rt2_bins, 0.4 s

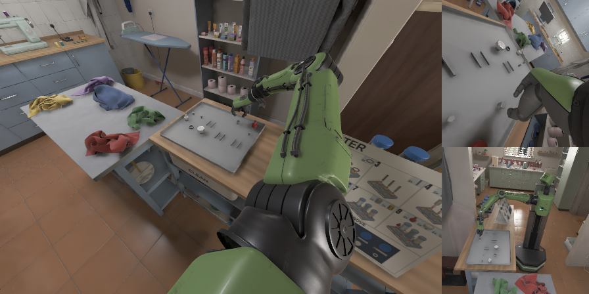R 471 -634 70, 12 -23 -97, 89 46 0, 17, tips 15 24 124, 16 69 125, 6 44 74, -10 40 66. Base. Head -49 48. Camera 102 -59 563, 44 -50 -75, -75 -66 0

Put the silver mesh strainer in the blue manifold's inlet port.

0 130 128 106 128 128 85 210 128 128 128 128 128 128 128 128 128 128 128 128 128 128 128 128 128
